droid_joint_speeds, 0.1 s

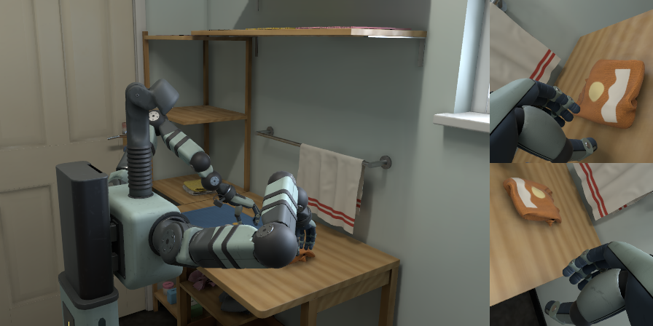R joints 156 74 55 130 68 -14 -58, 406 -266 162, 0 0 -100, 88 47 0, 34, tips 13 16 104, 18 62 105, 3 63 105, -10 63 102. L joints 143 26 49 130 37 17 -18, 463 57 116, 16 -7 -98, -89 42 -18, 33, tips 12 -16 104, 18 -62 105, 3 -62 105, -10 -63 102. Torso joints 565. Base. Camera -437 -1176 726, 56 79 -25, 82 -58 1

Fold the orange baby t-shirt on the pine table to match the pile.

[-0.32, -0.26, -0.05, 0.06, -0.52, 0.33, 0.16, 0.58, 0.000, 0.000, 0.000, 0.000, 0.000, 0.000, 0.000, 0.000, 0.000, 0.000, 0.000, 0.000, -0.13, -0.04, -0.02, -0.03, -0.08, 0.19, -0.03, 0.58, 0.000, 0.000, 0.000, 0.000, 0.000, 0.000, 0.000, 0.000, 0.000, 0.000, 0.000, 0.000, 0.000, 0.000, 0.000, 0.00]
